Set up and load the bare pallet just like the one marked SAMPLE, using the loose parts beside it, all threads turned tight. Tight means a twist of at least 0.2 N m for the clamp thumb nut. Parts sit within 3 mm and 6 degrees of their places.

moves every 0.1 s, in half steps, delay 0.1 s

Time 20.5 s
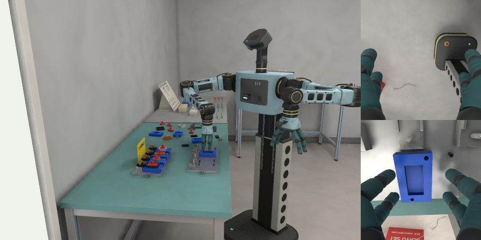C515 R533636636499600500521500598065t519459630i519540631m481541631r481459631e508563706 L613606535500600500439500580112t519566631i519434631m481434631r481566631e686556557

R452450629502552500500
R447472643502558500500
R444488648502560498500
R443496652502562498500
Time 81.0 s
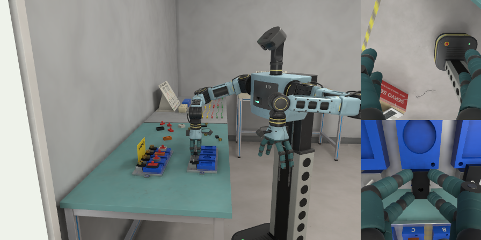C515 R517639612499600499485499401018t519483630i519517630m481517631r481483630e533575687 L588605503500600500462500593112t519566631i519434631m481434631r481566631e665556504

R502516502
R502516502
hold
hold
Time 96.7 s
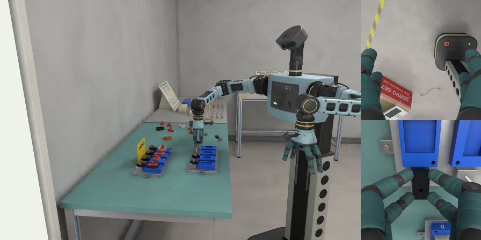C515 R523637652499600499487499401018t519483630i519517630m481517630r481483630e569566712 L609605490500600500462500593112t519566631i519434631m481434631r481566631e685556491

R502514502
R502514502
R502516500
R504516501
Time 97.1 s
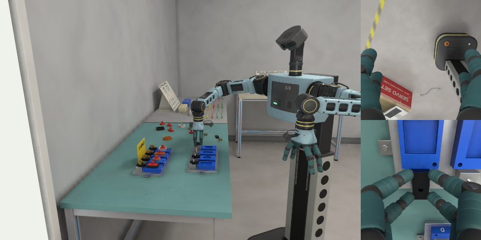C515 R523640652499600499488499401018t519483630i519517630m481517630r481483630e569567712 L609605490500600500462500593112t519566631i519434631m481434631r481566631e685556491

R504516501
R502516502
hold
hold
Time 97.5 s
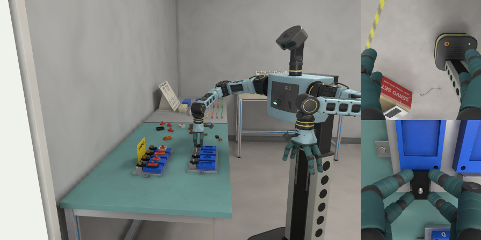C515 R523642652499600499488499401018t519483630i519517630m481517630r481483630e569567712 L609605490500600500462500593112t519566631i519434631m481434631r481566631e685556491

R502502500
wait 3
Rt500511496i500480491m500480491r500520491
Rt500504499i500493498m500493498r500507498
Rt500499500i500501500m500501500r500499500
Rt500497500i500503500m500503500r500497500
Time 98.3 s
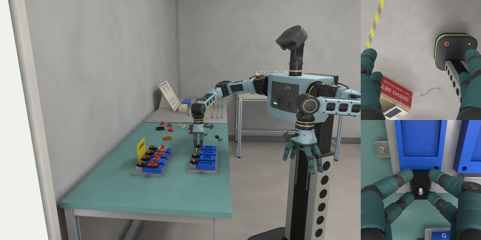C515 R523643652499600499488499401019t519483630i519518630m481518631r481482630e569568711 L609605490500600500462500593112t519566631i519434631m481434631r481566631e685556491

Rt500497500i500503500m500503500r500496500
hold
Ri500501500
Rt500499500
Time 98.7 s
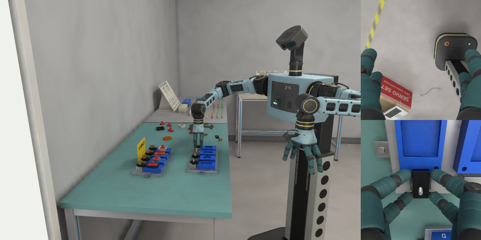C515 R523643652499600499488499401026t519479631i519521630m481521631r481478630e569568711 L609605490500600500462500593112t519566631i519434631m481434631r481566631e685556491

Rt500498500i500501500m500502500
Rr500499500
Ri500502500m500502500
Rt500499500
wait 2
R502486502t500497500i500503500m500503500r500497500
R505470507500502500500
R512446521500512500500
